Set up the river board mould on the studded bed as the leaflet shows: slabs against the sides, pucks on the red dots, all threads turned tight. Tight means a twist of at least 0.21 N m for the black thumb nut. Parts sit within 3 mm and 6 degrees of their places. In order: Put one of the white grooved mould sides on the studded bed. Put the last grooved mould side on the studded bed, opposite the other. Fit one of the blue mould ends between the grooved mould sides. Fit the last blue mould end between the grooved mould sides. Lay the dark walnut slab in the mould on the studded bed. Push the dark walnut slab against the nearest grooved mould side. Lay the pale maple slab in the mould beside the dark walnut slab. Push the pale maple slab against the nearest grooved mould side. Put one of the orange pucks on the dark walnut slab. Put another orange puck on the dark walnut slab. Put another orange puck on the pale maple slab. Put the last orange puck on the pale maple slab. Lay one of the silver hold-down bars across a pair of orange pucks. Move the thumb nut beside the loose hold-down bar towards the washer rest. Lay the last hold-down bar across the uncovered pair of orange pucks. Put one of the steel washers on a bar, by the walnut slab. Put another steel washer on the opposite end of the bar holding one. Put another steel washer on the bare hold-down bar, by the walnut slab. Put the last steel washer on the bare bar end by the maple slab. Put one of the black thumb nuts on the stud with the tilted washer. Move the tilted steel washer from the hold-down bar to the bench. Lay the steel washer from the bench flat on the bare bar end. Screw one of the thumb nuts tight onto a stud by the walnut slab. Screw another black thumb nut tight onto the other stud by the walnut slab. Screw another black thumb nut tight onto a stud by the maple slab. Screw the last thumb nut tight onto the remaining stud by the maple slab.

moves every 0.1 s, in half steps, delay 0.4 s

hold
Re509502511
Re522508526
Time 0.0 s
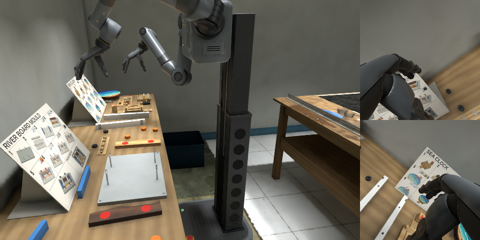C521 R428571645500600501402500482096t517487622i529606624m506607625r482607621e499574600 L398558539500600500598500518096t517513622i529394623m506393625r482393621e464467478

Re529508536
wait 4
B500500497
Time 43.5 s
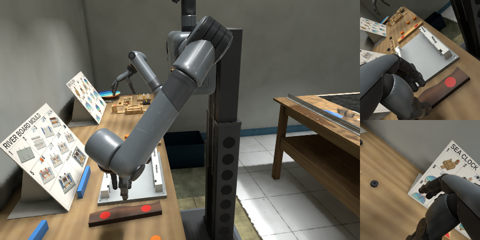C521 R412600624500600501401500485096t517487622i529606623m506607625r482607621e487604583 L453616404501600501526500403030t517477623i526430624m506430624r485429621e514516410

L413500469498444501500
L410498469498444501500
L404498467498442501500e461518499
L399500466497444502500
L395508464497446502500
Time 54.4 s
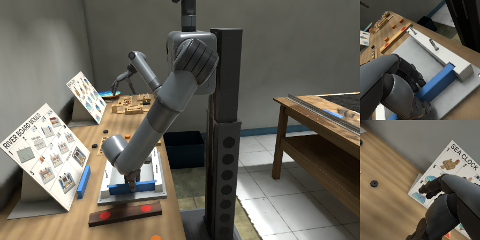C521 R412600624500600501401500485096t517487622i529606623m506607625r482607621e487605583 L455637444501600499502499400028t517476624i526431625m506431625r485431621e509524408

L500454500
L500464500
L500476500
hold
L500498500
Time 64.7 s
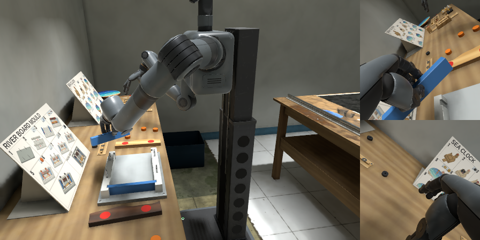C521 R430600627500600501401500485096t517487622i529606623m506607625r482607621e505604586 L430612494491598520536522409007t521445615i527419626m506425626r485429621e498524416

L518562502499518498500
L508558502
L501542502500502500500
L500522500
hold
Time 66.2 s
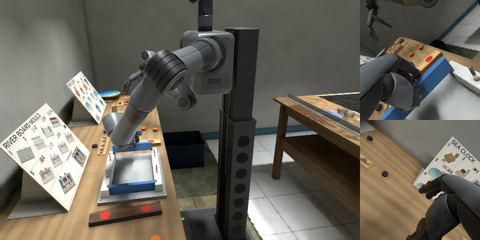C521 R430600627500600501401500485096t517487622i529606623m506607625r482607621e504605586 L445630499503598521492521403007t521445615i527419626m506425626r485429621e488534420

L500512500
L500512500
L502512499
L502510499t505480485
L500512500
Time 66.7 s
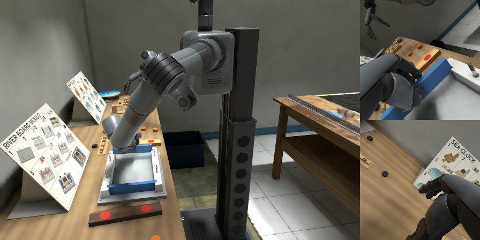C521 R430600627500600501401500485096t517487622i529606623m506607625r482607621e504605586 L445633499502598521491521403007t521445615i527419626m506424626r485429621e487536421

L500514500500500500500
L500514500t502480485
L500514500t501480485
L500512500t500480485
L500512500
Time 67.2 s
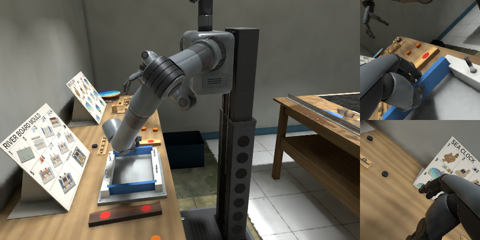C521 R430600627500600501401500485096t517487622i529606623m506607625r482607621e504605586 L445636499503598522491522403006t522445615i527419626m506425626r485429621e486538421

L500514500
L500514500
L500512500
L500508500
L500500500500500500500
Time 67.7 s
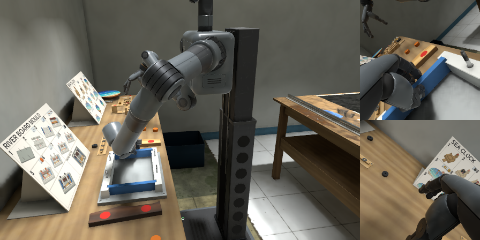C521 R430600627500600501401500485096t517487622i529606623m506607625r482607621e504605586 L445639499503598522491522403006t521445615i527419626m506425626r485429621e486540422

hold
hold
hold
hold
hold
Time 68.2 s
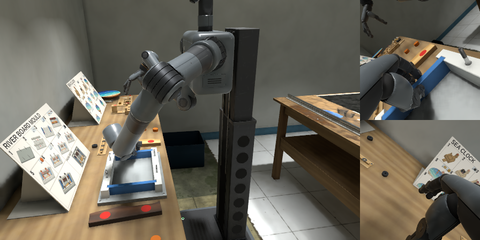C521 R430601627500600501401500485096t517487622i529606623m506607625r482607621e504605586 L445640499503597523491523403006t521445615i527419626m506425626r485429621e486541422

L498500501497498499500t496511505i501489500m500488500r499487500
Lt494518508i502484499m500485501r499484501
Lt492524509i502483498m500484501r499483501
Lt497511504i500495499m500490499r499485499
Lt501497499i500504500m500498498r499494499
Lt503491498i499507500m500502498r500499499
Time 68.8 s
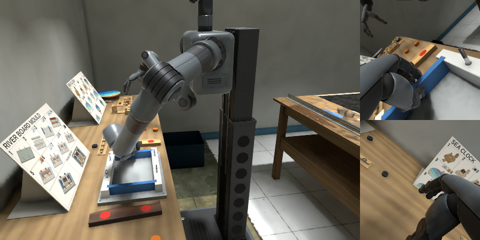C521 R430600627500600501401500485096t517487622i529606623m506607625r482607621e504605586 L445640499503598522491522403015t520448617i527414626m506420626r485424621e486541422

Lr500502500
Lt502496499r500502500
Li500501500
hold
hold
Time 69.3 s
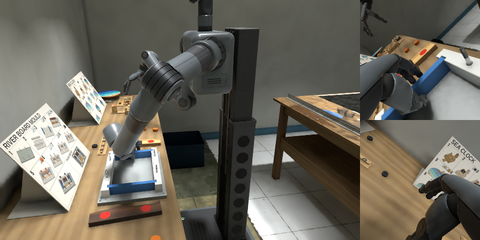C521 R430600627500600501401500485096t517487622i529606623m506607625r482607621e504605586 L445640499503598521491522403033t517458622i528409625m506409625r483408621e486541422

L502474499
L502448499497500499500
L501448502485502503500
L502462506472502504500
L501472504472500504500
L499480503478498503500
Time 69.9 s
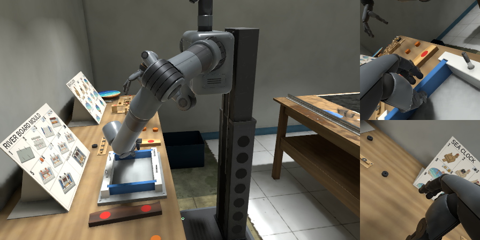C521 R430600627500600501401500485096t517487622i529606623m506607625r482607621e504605586 L445634499503598521492521403029t518456621i528410625m506410625r484410621e487537421

L501490502488500501500
hold
L502500499500500500500
hold
hold
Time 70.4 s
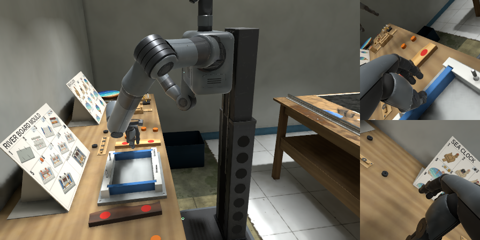C521 R430601627500600501401500485096t517487622i529606623m506607625r482607621e504605586 L445627499500600500491500400029t518456621i528410625m506410625r484410621e481523424

L498474501
L500450500
L502446499
L503458501
L501476502
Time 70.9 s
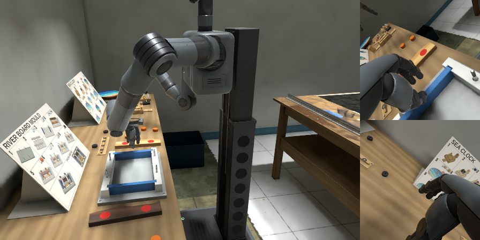C521 R430600627500600501401500485096t517487622i529606623m506607625r482607621e504605586 L445625499500600500491500400029t518456621i528410625m506410625r484410621e482522424

L498492501499500498500
L497500499
hold
hold
hold
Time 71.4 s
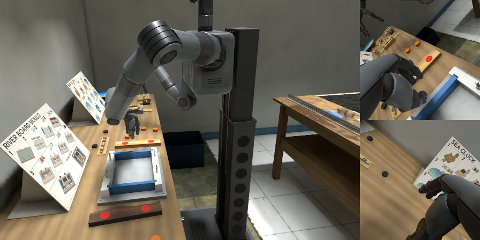C521 R430600627500600501401500485096t517487622i529606623m506607625r482607621e504605586 L445616499500600500491500400029t518456621i528410625m506410625r484410621e485516423

Lt500502501i500499500m500501499
Lt499513504i501495501m500513497r501507499
Lt498533505i501490500m500534482r503530490
Lt499547501i501488499m500539464r504546467
Lt500543496i501491498m500529461r502538452
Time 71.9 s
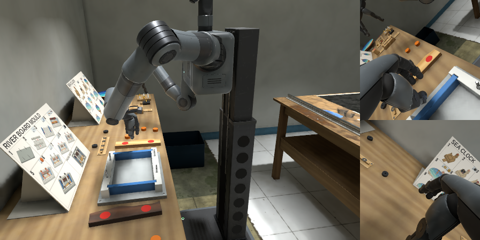C521 R430600627500600501401500485096t517487622i529606623m506607625r482607621e504605586 L445616499500600500491500400029t518456621i528410625m506410625r484410621e485516423

Lm500512474r501517460
Li500498500
Lt500504499m500501494
Lm500500496r500500498
Lm500500497
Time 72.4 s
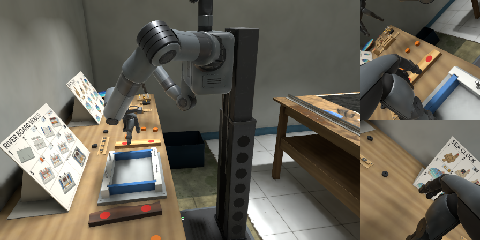C521 R430600627500600501401500485096t517487622i529606623m506607625r482607621e504605586 L445616499500600500491500400067t517509623i529396624m506455582r487460573e485516423

hold
L503500486t500495502i499510502
L504500462500498500500t500489502i499515501
L505500432500494500500t500489501
L507500405500490500500t500494500i500503499
